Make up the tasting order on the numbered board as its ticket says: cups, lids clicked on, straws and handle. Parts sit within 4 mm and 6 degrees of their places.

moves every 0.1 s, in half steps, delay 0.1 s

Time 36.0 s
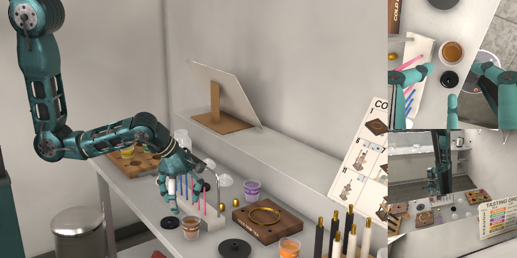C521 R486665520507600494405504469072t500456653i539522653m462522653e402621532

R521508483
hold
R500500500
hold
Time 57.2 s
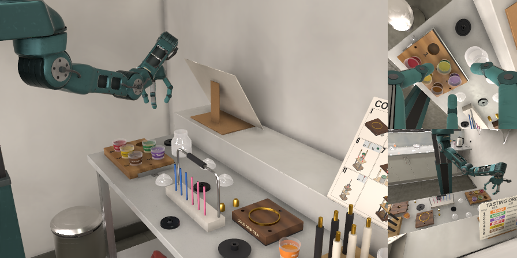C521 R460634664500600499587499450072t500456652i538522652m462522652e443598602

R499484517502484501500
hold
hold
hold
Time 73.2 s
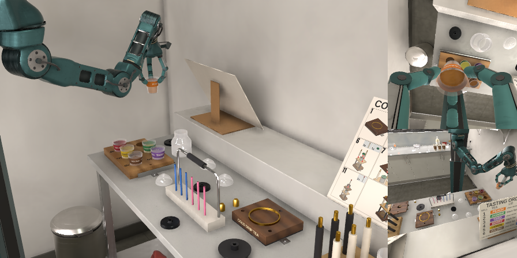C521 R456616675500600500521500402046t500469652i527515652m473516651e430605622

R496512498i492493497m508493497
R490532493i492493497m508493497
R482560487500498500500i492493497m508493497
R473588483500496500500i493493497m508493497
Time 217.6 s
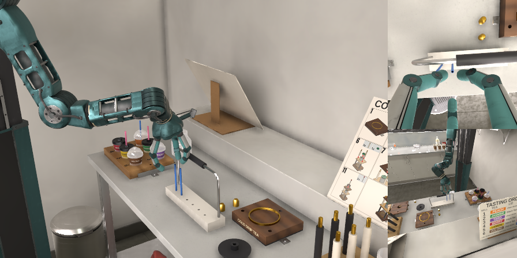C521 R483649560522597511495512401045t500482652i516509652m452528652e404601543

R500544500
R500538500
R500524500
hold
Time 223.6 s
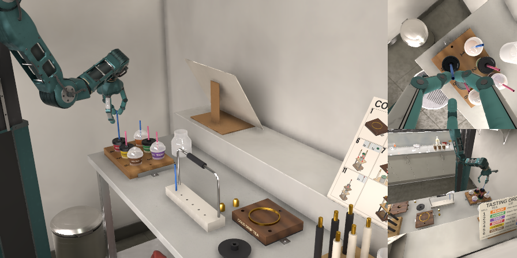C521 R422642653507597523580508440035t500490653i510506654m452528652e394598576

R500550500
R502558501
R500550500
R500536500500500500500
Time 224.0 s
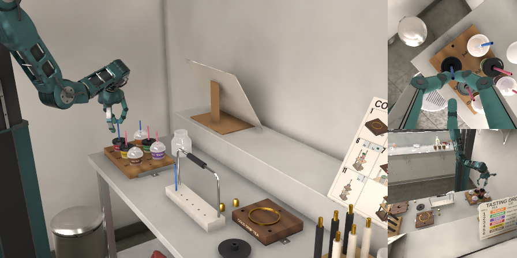C521 R422652653507597523580508440035t500490653i510506654m452528652e394598576

R500518500
R500504500
hold
hold
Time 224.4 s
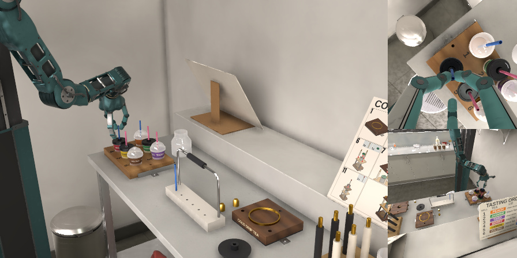C521 R422657653507597523580508440035t500490653i510506654m452528652e394598576

Rt500497499i503501500
hold
Rt500497499
Rt500497499i503502500
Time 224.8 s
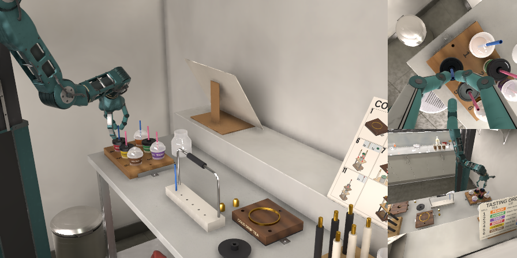C521 R422657653507597523580508440037t500489653i511506654m452528652e394598576

Rt500496500
Rt500495501
Ri502501499
hold
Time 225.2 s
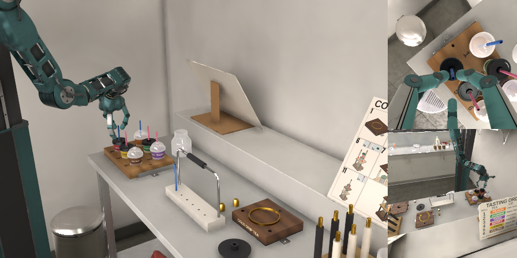C521 R422657653507597523580508440043t500484652i514508654m452528652e394598576

hold
hold
R500484500
R502470496
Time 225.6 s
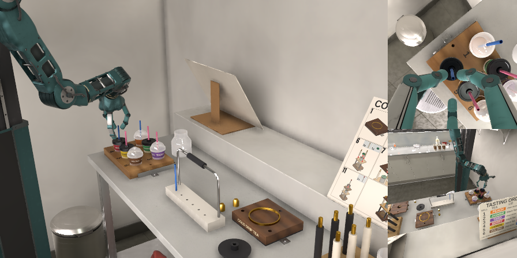C521 R422657653507597523580508440045t500482653i515509653m452528652e394598576

R509472485500504500500
R521482468500508500500
R538486442502514501500
R553486419502522501500
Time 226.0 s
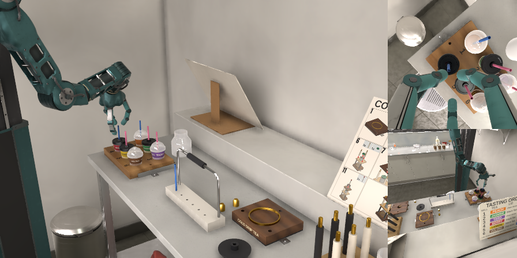C521 R423652651507597523579508439045t500482653i516509653m452528652e394599573

R562486403502530501500
R566488396504534500500
R567492394504536500500
R568492395503538499500
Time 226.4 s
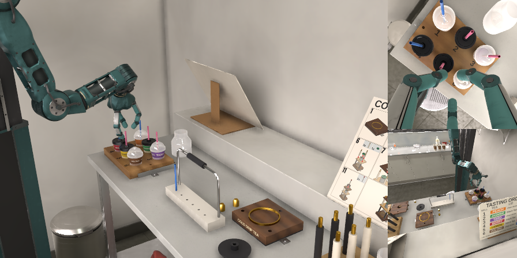C521 R437649630512596524564511424045t500482653i516509653m452528652e391603561

R568492395503540497500
R570494396503542497500
R570496396503542497500
R569498393502540496500
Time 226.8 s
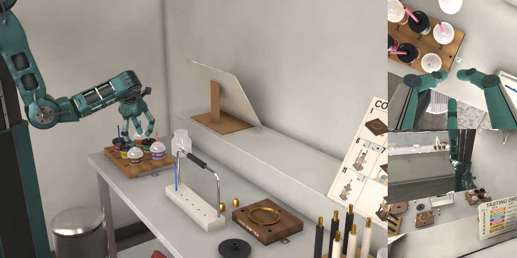C521 R452647607519595523539514409045t500482653i516509653m452528652e388605552

R569500393502538496500
R570502396502536496500
R567508403502532496500
R561512411501528498500
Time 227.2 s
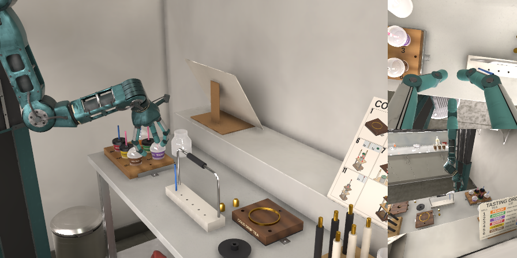C521 R465647586526595520515516402045t500482653i516509653m452528652e389605548

R547514431501520498500
R530512454499512497500
R515508478
hold
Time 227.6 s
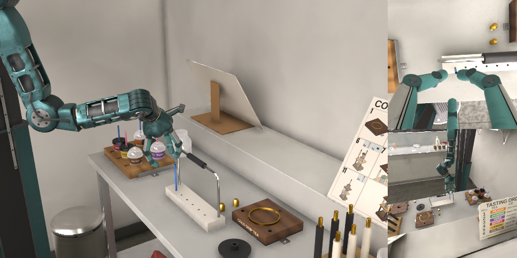C521 R478649568530594516497518402045t500482653i516509653m452528652e394604545

hold
hold
R497520501
R497540501
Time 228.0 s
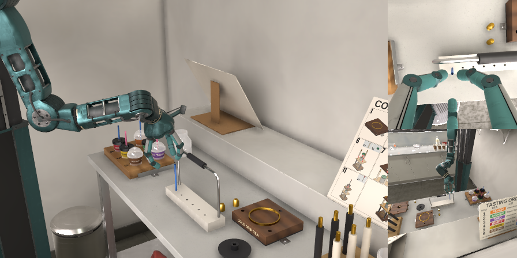C521 R478650567531594515496517402045t500482653i516509653m452528652e394604545

R499544502
R500538500
R500524500
hold
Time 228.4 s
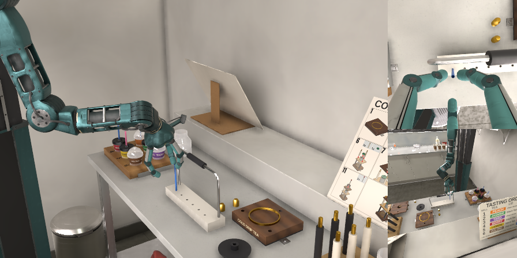C521 R478658568531594515496517402045t500482653i516509653m452528652e394604545

hold
hold
Rt500503500i497499500
hold
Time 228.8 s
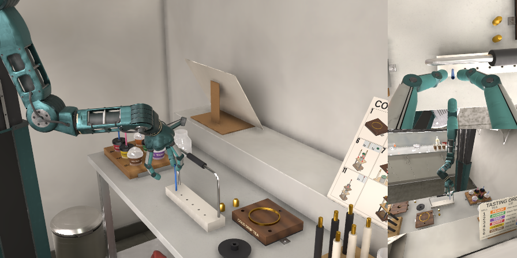C521 R478659568531594515496517402045t500482653i516509653m452528652e394604545

Rt500503500
Rt500503500i497499500
Rt500504500
Rt500504500i497499500
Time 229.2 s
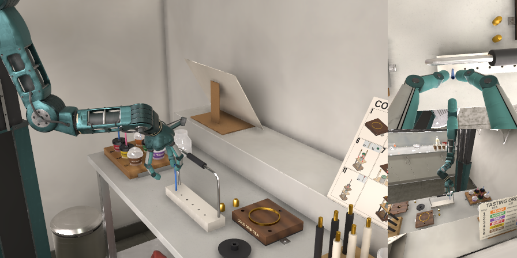C521 R478659568531594515496517402041t500485653i513508653m452528652e394604545

Rt500503500i497499500
Ri497498500
Rt500502499
Rt500503498i497498499
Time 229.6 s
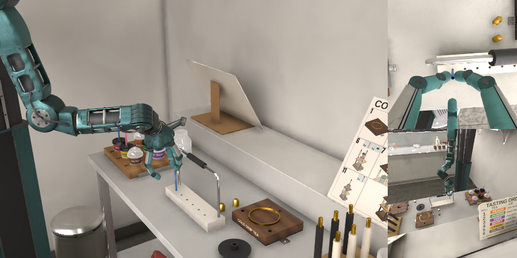C521 R478659568531594515496517402037t500489653i511506653m452528652e394604545

Rt500504498i496498499
Rt500504498
R500496500t500504499i495497498
R500478500i495497497
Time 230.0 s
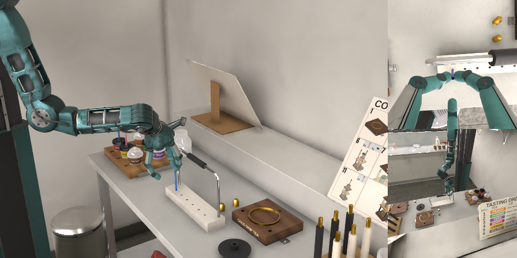C521 R478659568531594515496517402035t500490652i510506654m452528652e394604545

R499462502
R496460505
R493464510500498500500
R479468530500492500500
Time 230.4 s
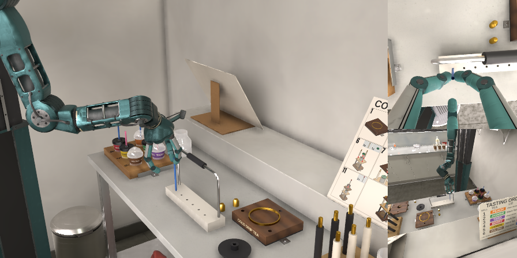C521 R478653568531594515496517402035t500490653i510506653m452528652e393604545

R462470553500486500500
R446468574500478500500
R436464590499472502500
R431464596501466503500
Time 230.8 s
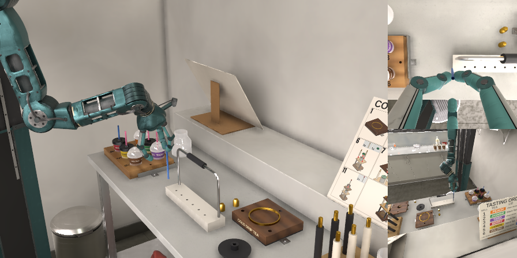C521 R470646579530594518507517402035t500490653i510506653m452528652e389605547

R432464599502464501500
R432466599502464501500
R431470596502464501500
R435478593502468501500
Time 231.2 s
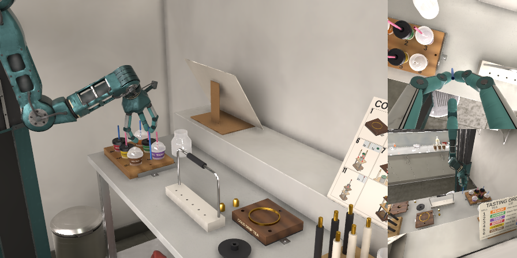C521 R455638600524594524531516406035t500490653i510506653m452528652e387605550

R440486587502472501500
R454496567502480501500
R471504544502488501500
R486504520
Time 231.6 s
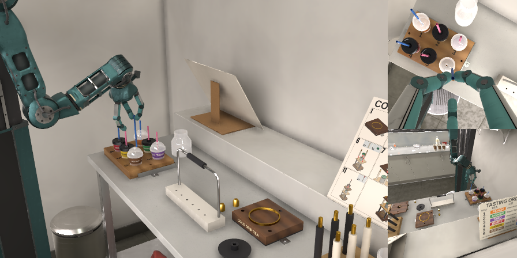C521 R442635618518594529550516415035t500490653i510506653m452528652e387605554

R496502505
hold
hold
R502506501
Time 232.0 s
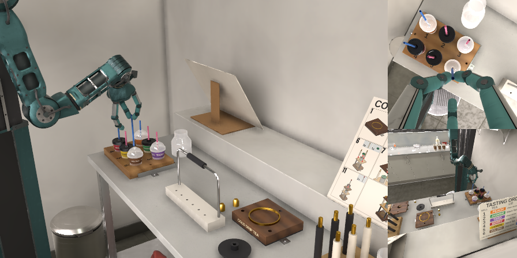C521 R440635621517594530551517416035t500490653i510506653m452528652e387605555

R502512501
R502512501
R500512500
R500526500
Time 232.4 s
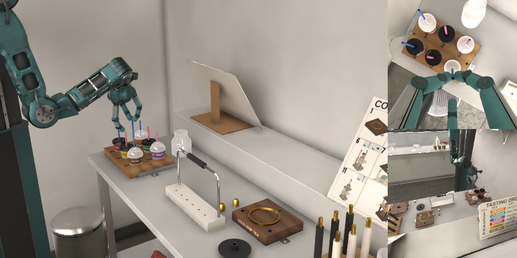C521 R440637621517594530551517416035t500490653i510506653m452528652e386605555

R500546500
R499564502498500499500
R499572502
R498564499
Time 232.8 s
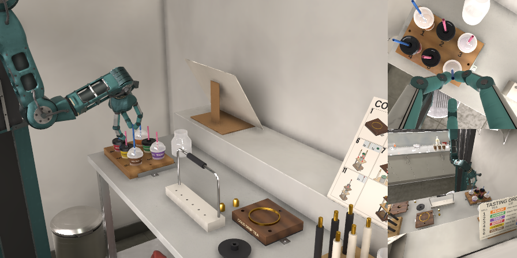C521 R440647621517594529551517416035t500490653i510506653m452528652e385605554

R498546499
R500524500
hold
hold
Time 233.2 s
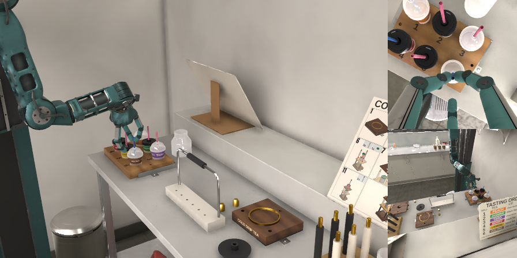C521 R440657622517594529551516416035t500490653i510506653m452528652e384605553

hold
Rt500497499i503501500
hold
Rt500497499
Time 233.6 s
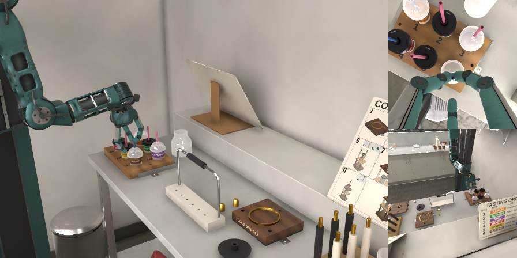C521 R440657622518594529551516416036t500490652i510506653m452528652e384605553

Rt500497499i503502500
Rt500495501
Rt500495501
Rt500497501
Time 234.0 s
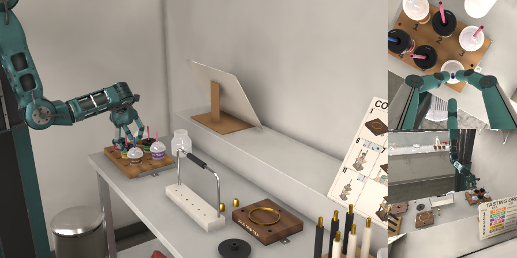C521 R440657621518594529551516416041t500485651i514508653m452528652e384605553

hold
hold
R500484500t500487500i512507499m522487500
R502470496
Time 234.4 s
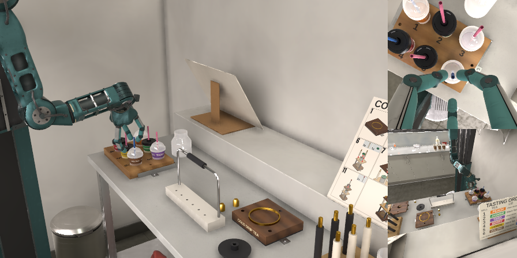C521 R440657622517594529551516416044t500482652i515508653m452528652e384605553

R511470485497502501500
R527476471497504503500
R549474448495510502500
R565472426491514505500
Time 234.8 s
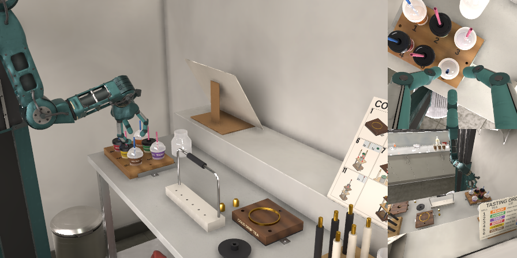C521 R443651618517595527550516415045t500470652i526515652m473516652e386605553

R577470414490518508500
R581472410489522510500
R582474408487524509500
R583476406487524509500
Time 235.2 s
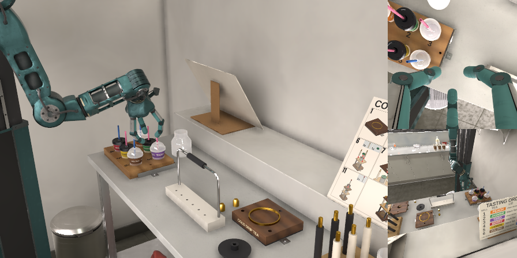C521 R456646603516597520540513409045t500469652i527515652m474515652e395603553

R583476406488524512500
R583478406488524512500
R586482405488524512500
R586486405490524511500
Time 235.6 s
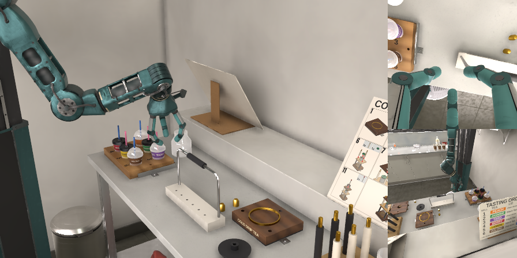C521 R474640582510599510522507403045t500469652i527515652m474515652e411598550

R579492411491520509500
R571500418492516507500
R555506439495512506500
R535508459497508503500
